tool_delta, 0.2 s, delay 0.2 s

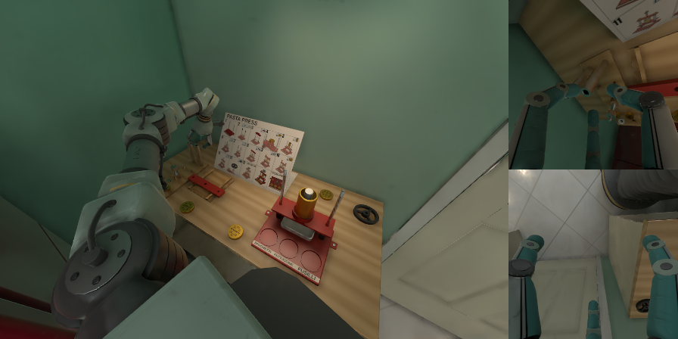R 467 405 -14, 0 100 0, -42 0 91, 142, tips 0 -82 147, 71 41 147, -71 41 147. L -270 428 730, -36 91 22, 79 42 -45, 44, tips 0 30 147, 26 -15 146, -26 -15 147. Base. Head 44 39. Camera 596, 0 64 77, 100 0 0

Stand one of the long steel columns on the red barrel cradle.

R501500499500500500500 L500501509500500501501t500500500i500500500m500500500 B500500500
